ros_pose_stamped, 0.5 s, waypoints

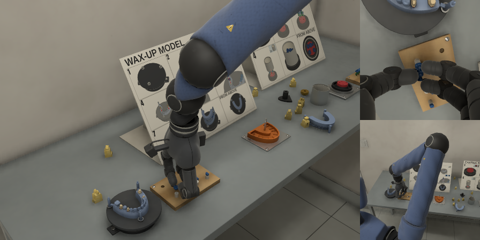R 570 46 41, 13 -2 -99, 98 -14 14, 3, tips 0 -14 159, 15 11 160, -15 12 160. Base. Camera -38 364 658, 75 -39 -54, -47 -88 -1
pose: {position: {x: 0.5695, y: 0.0463, z: 0.0411}, orientation: {x: 0.753, y: 0.655, z: 0.046, w: 0.051}}
gripper: {position: 0.0029}
thumb: {thumb_x: 0.0000, thumb_y: -0.0139, thumb_z: 0.1585}
index: {index_x: 0.0152, index_y: 0.0109, index_z: 0.1604}
middle: {middle_x: -0.0152, middle_y: 0.0120, middle_z: 0.1602}
base: {forward: 0.0000, left: 0.0000, turn_left: 0.000}

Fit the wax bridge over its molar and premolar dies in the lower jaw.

pose: {position: {x: 0.5719, y: 0.0674, z: 0.0689}, orientation: {x: 0.892, y: 0.447, z: 0.033, w: 0.058}}
gripper: {position: 0.0000}
thumb: {thumb_x: 0.0000, thumb_y: -0.0128, thumb_z: 0.1579}
index: {index_x: 0.0152, index_y: 0.0094, index_z: 0.1597}
middle: {middle_x: -0.0152, middle_y: 0.0109, middle_z: 0.1593}
